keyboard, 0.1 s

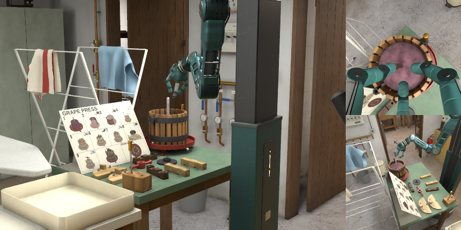R 8 320 2431, -18 87 47, 82 40 -41, 30, tips 0 -23 153, 20 11 153, -20 12 153. Base. Camera 621, 0 18 98, 100 0 0

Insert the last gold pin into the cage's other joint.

> a10 r1 s22 i2 q3
